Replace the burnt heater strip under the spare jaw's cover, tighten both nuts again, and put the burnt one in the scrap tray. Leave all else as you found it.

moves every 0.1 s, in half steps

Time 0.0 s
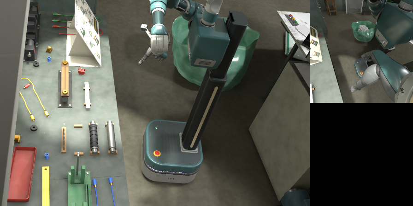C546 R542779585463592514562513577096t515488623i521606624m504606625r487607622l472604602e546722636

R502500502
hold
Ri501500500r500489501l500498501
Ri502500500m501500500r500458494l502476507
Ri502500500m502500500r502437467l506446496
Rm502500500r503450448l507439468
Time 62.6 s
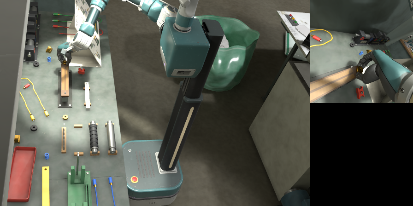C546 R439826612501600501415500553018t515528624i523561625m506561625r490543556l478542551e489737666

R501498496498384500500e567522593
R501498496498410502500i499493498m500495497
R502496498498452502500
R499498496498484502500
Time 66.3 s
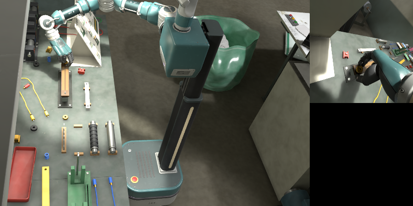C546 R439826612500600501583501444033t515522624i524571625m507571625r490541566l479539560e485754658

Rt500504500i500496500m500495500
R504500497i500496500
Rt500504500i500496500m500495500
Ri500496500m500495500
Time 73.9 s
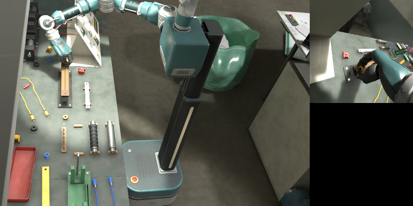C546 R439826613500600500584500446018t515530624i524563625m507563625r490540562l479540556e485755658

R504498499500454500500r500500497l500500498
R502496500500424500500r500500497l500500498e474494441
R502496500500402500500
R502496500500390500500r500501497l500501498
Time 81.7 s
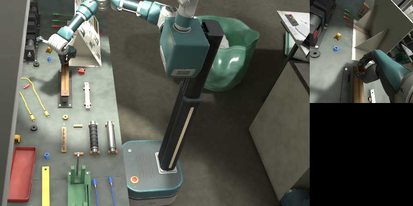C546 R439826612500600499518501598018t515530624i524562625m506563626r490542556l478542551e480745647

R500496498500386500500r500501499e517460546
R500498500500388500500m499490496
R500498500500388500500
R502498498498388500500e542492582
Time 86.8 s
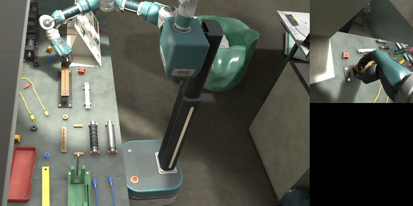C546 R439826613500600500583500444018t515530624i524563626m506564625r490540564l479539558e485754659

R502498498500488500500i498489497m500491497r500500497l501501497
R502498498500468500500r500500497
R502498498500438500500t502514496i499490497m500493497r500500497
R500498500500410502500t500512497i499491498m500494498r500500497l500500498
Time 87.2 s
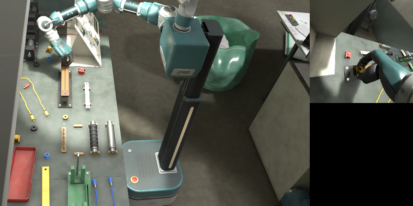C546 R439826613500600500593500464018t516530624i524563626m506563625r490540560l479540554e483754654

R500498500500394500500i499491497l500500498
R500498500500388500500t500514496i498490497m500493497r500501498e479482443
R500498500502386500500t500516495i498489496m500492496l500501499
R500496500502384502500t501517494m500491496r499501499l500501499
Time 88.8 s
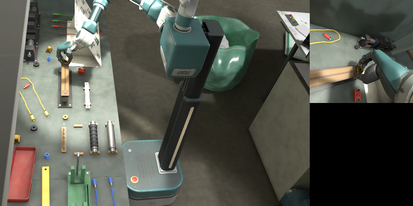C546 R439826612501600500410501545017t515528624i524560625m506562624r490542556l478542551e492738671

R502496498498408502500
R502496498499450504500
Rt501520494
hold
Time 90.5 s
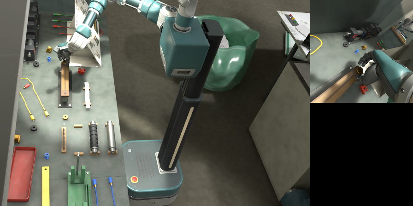C546 R439825612499600499440500580034t515521624i524571626m506570625r490541562l479539557e485746660

R504500499500614498500t500501500r500500502l500500502e471522434
R504500499502614498500r500500502e473494429
R502498500502614500500r500500502e478486437
R502496500502614502500e483488446
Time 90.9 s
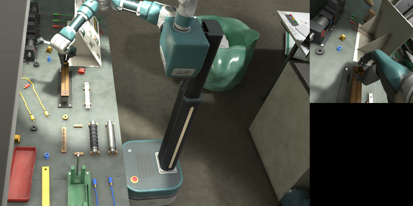C546 R439825612500600500516500599033t515523624i524571626m506570625r490541565l478539559e480746647

R504500501500614500500
R504498501500614500500
R504502501498612500500
R504500499500612502500
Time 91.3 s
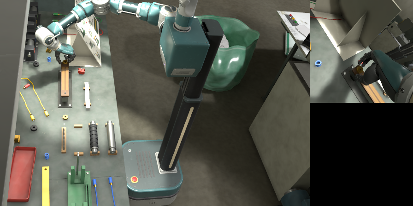C546 R439825613500600500582500557033t515523624i524571626m506570625r490541566l478540559e479750643

R504500499500612502500
R506500497500612502500
R506502499500612500500
R504502499500606500500e527508567
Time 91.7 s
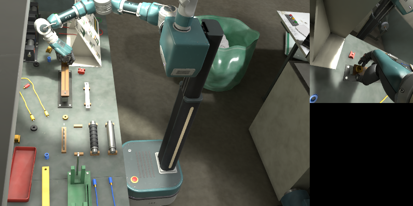C546 R439825612499600500598501482033t515523624i524571626m506570625r490541566l478540559e482754652

R504500499500570500500
hold
R503498495498504502500
hold
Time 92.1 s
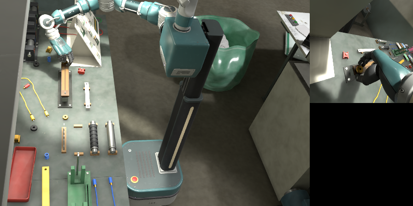C546 R439825613500600500583500444033t515523624i524571626m506570625r490541566l478540559e485754659

hold
hold
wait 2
Rt500505500i500493499m500495500
R504500499
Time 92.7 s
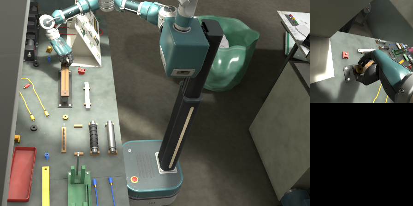C546 R439826613500600499583500444031t515524624i524569626m506569625r490541566l478540559e485754659

Ri500494500m500495500
Rt500504500i500496500m500495500
R502498500t500504500i500495500m500495500
Rt500504500i499500500m501500500
Rt500506499i499497499m500497499
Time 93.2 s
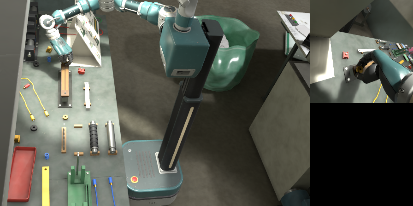C546 R439826613500600499583500444021t515529625i524564626m507565626r490541566l478540559e485754659

Rt501512496i499493498m500494497r500500497l501500498
Rt502517494i499489496m499490495
Rr500500497l501500497
R504498499500488500500t502517495i498489497m499489496r500500497
R502496500500468500500m500490497l500500498
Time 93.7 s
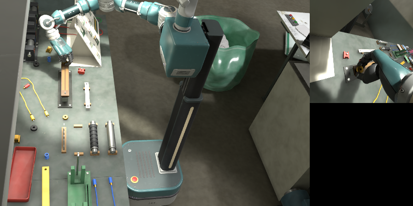C546 R439826613500600499585500447017t515530624i524562625m506563625r490541562l479540556e485754659

R502496500502438500500r500500497l500500498
R500498500502412500500
R500498500500394500500r500501497l500501498
R500498500500388498500
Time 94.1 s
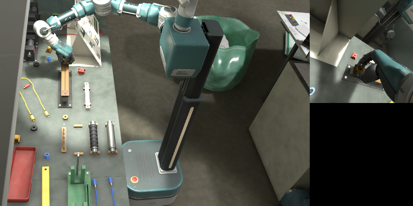C546 R439826613500600499600500499017t516530624i524562626m506563625r490541559l479540554e481754648

R500496500502386500500r500501498l500501498e485478458
R500496500502386500500
R500498500500386500500r499501498l500501498
R500498500500386500500
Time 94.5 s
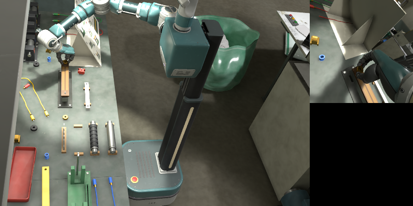C546 R439826612501600499563500578017t515530624i524562626m506563626r490542556l478541551e479749643

R500496500500386500500
R500498500500386500500
R500498500500386500500e512458535
R500498500500386502500
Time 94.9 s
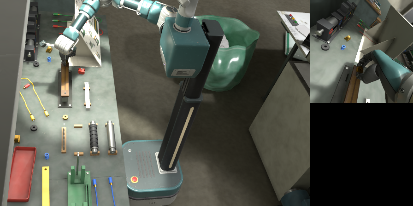C546 R439826613501600500488500599018t515529624i524561625m506562625r490542556l478542551e480742648

R500498500500386500500
R500498500500386500500
R502498498498386500500t502519494i498493497r500501500e542492584
R502498498498386500500e551502593
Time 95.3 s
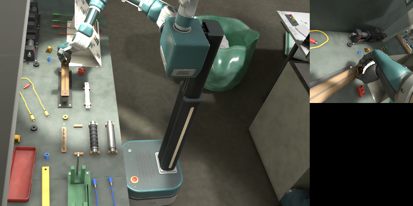C546 R439826613500600501421500561018t516528625i524561625m506561625r490542556l478542551e486737661

R504498497498386498500e562516599
R504498497498386498500e570524596
R504496499498410500500
R504492499498452502500e538510545
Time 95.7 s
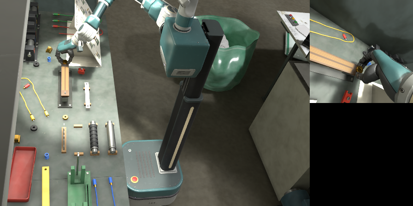C546 R439825613500600501400500497018t517529624i523562625m506561625r490543556l478542551e498740678

hold
R502496498498498500500t499519494m500493497
hold
hold
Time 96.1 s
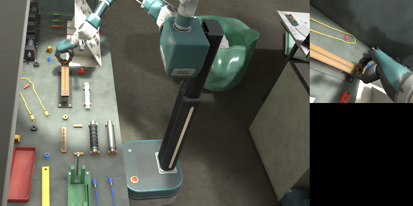C546 R439825613500600501400500495018t515529624i523562625m506562625r490543556l478542551e499740680

hold
R504484497
R502470498500502500500
R491464491500510500500
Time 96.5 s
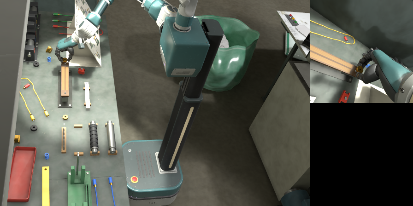C546 R439821613500600501400500496018t515529624i523562625m506562625r490543556l478542551e500739681

R479470483500518500500
R465480473500528500500
R457490470500534502500
R453496469500538502500
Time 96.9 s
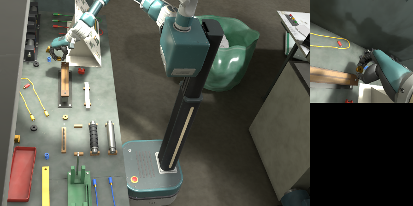C546 R431818608500600500401500516018t515529624i523562625m506562625r490543556l478542551e494738674

R455498471500538502500
R455498471500538500500
R455500471500538500500
R454508469502540502500
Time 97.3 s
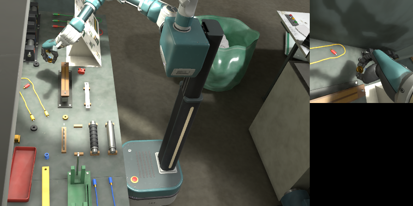C546 R422818602500600500409500542018t515529624i523562625m506562625r490543556l478542551e485739660

R457522470502538502500
R466550477500528502500
R477572485500518502500
R491584493500510500500
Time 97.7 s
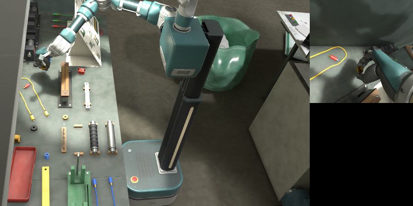C546 R415830598500600501419500558018t515529624i523562625m506562625r490543556l478542551e480746647

R499582496
R504570499e496534476
R504554499e497528480
R502534500
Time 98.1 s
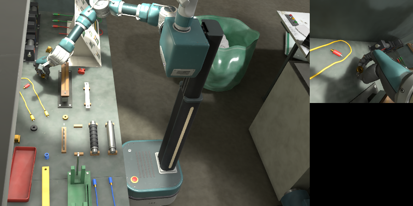C546 R415843598500600500419500559018t515529624i523562625m506562625r490543556l478542551e479753642

R504524499
R502510498500500502500
R502504498t502519494i499492498m499491496
hold
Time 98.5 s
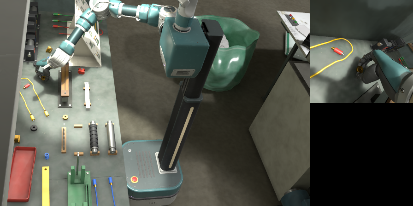C546 R415846598500600500419500559018t515530624i524562625m506562625r490543556l478542551e479756641

hold
hold
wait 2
Rt500509498i499496499m500496498
Rt499500500i500499500m500499500
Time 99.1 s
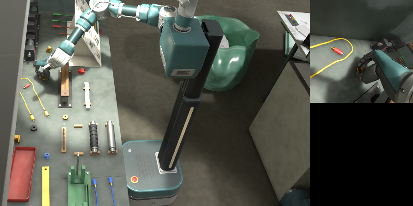C546 R415846598500600500419500559018t515529624i524562626m506563625r490543556l478542551e479756641

R502496500t500499500i500501500m500501500
Rt500499500i500502500m500502500
Rt500499500i500503500m500502500
R504498497t500498500i500503500m500503500
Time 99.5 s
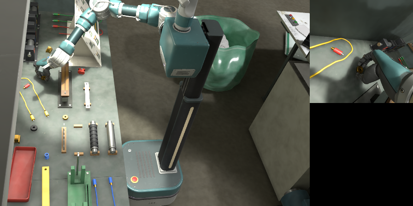C546 R415845598500600500419500559022t515527624i524564626m506565626r490543556l478542551e479756641

Rt500492500i500509500m500508500r500499504l500499503
Rt500487500i500513500m500513500
Ri500513500m500512500r500497504l501498506
Rt500493500r500499505
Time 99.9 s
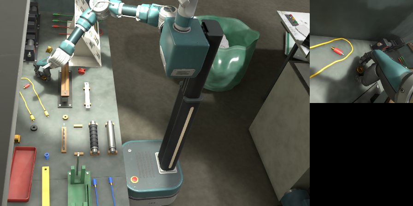C546 R415845598500600500419500559046t515516625i524577626m506577626r490541560l478540554e479756641

Rm501503500r500499505l500500503
Rr500500504l500500502
Rl500500502
hold
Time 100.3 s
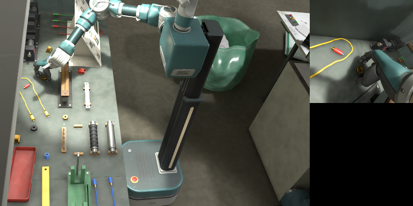C546 R415845598500600500419500559052t515513625i524580626m507580626r490540565l478540558e479756641

R502486500r500500501
R502462498
R502432498
R502408498
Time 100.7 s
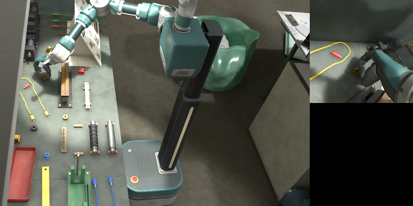C546 R415836598500600500419499559052t515513625i524580626m507580626r490540566l478540559e479752643

R514398496500492500500
R532398487500476500500
R559422476502456500500
R585456464502434502500
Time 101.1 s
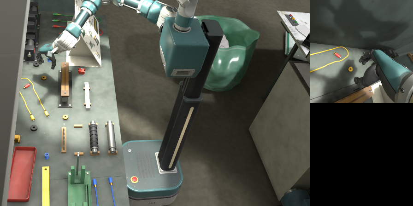C546 R423818595499600501408499540052t515513625i524580626m507580626r490540566l478540559e482740652

R603488457500422502500
R605500457500420500500
R585508464500434500500
R559518474500454500500
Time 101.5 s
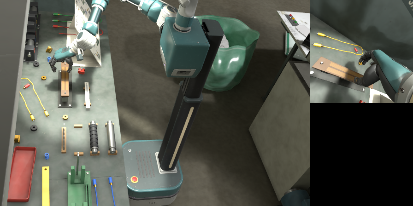C546 R441819587497600500400497491052t515513625i524580626m507580626r490540566l478540559e487738663

R532520487500476500500
R513514494
R506504497
hold
hold
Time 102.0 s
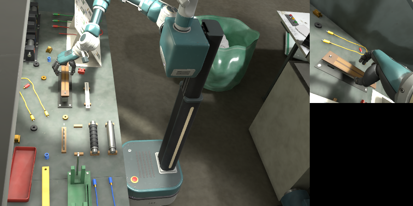C546 R444821586497600500401497484052t515513625i524580626m507580626r490540566l478540559e487739664

hold
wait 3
R506518497498498500500
R508536497e498518498
R508542499e494520491
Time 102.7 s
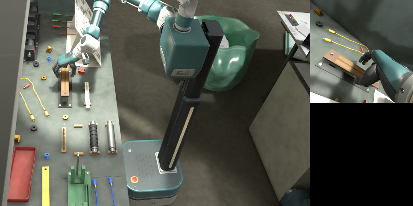C546 R444826586497600499401497483052t515513625i524580626m507580626r490540566l478540559e487741664

R504532497
R504518497
hold
hold
hold
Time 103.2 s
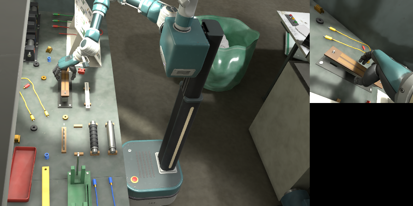C546 R445829586497600499401497484052t515513625i524580626m507580626r490540566l478540559e486743663

hold
hold
R502500500
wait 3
Rt500505500i500494500m500494500
hold
R502500498t500505500i500494500m500494500
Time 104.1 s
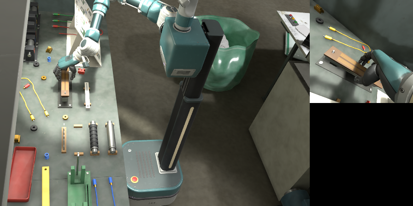C546 R445829586497600499401497484043t515517625i524575626m507575626r490540566l478540559e487743663

Rt500505500i500494500m500494500
Rt500504500i500493500m500494500
Rt500504500i500493500m500494500
Rt500500499i499497499m500498499
Rt501514497i499492498m499493497r500500499l501500499
Rt502528492i498486496m499487495r500500497l501500498
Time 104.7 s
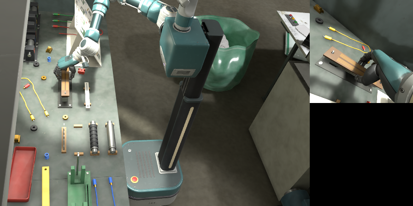C546 R444829586497600499401497484034t515521624i524570626m506570626r490540566l478540559e486743663

Rt504537487i498481494m499482493l501500497
R504494499i497480494r500500497
R502486500i497479493m499481492r500500497l500500498
R502476500r500500497l500500498
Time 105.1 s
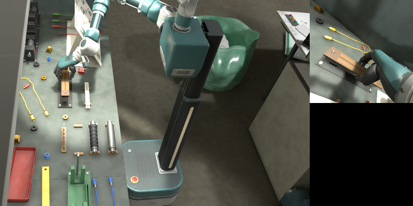C546 R444829586497600499401497483032t515523624i524570626m506570625r490540562l479540556e487743663

R502470500r500500497l500500498
R502464498
R504458497i498480494r500501497l500501498
R523458492500504500500
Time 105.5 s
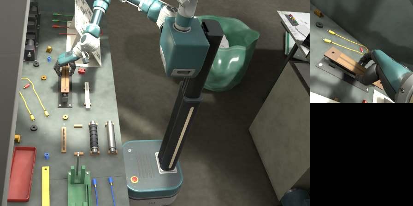C546 R444822586497600499401497483032t515522624i523569625m506569625r490540559l479540554e488739664

R554470485500508500500
R584482479500512500500t503536486m500482493r500501498l500501498
R599492474500514500500e486502478
R605498473500516500500
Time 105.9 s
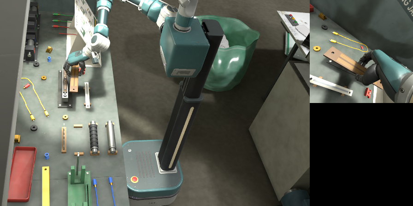C546 R459818583497600499400497491032t515523624i524569625m506569625r490541556l478541551e487739662

R607500473500516500500r499502499
R607500473500516500500
R607498473500516500500
R605504473502514498500
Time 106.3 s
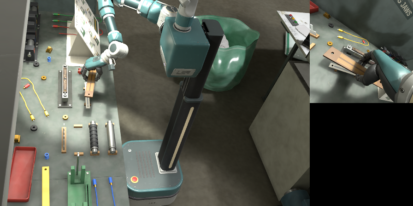C546 R480818578497600499400497502032t514523624i524569625m506569625r490543556l478542551e481743651

R601518474502514498500e473538409
R580540479500510500500e480532410
R551564488500506500500e489532431
R523580494
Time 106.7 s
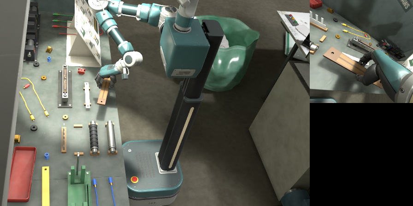C546 R496825574497600500401497510032t514523624i524569625m506569625r490543556l478542551e477750634

R510586498
R504576499
R502560500
R502542498
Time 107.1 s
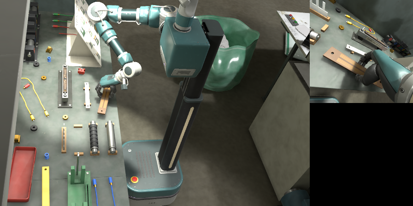C546 R497840574497600500401497510032t514523624i524569625m506569625r490543556l478542551e478760630

R504530497
R502518498
hold
hold
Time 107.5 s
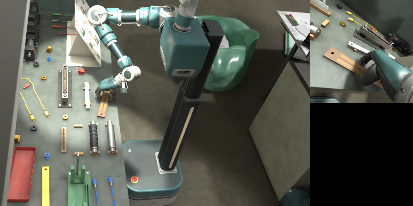C546 R497846574497600500401497510032t514523624i524569625m506569625r490543556l478542551e479763630

hold
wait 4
Rt502519495i499490497m500491497
Rt500499500i500499500m500499500
Ri500501500m500501500
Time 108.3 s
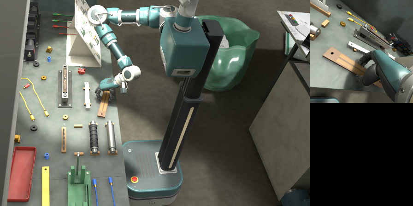C546 R497845574497600500401497510034t514521624i524569625m507570625r490543556l478542551e479763630

Rt500499500i500502500m500502500
Ri500503500m500502500
Rt500498500i500503500m500503500
Rt500493500i500508500m500508500r500499504l500499503
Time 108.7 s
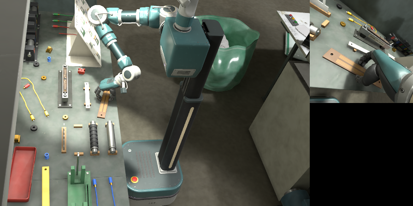C546 R497845574497600500401497510039t514519624i524573626m507573625r490543556l478542551e479763630

Rt501494500
Rr500498507l501498506
Rt501499500
Rr500501503l500500503
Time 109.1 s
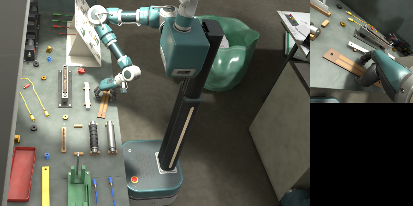C546 R497845574497600500401497510050t515514624i524579626m507579625r490541563l478539557e479763630

Ri499500500r500500502l500500502
R504486499r500500502
R504462499t500501500r500499502
R502434498l501500501
R500410498r500499501
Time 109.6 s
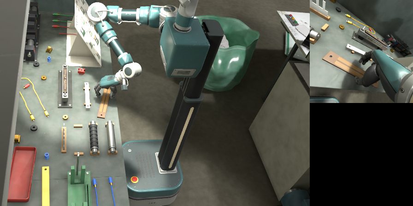C546 R497839574497600500401497510050t515514624i523579625m507579625r490541565l478539559e478758631

R488398502
R471400507500496500500
R442424515502492500500
R414460520502488500500
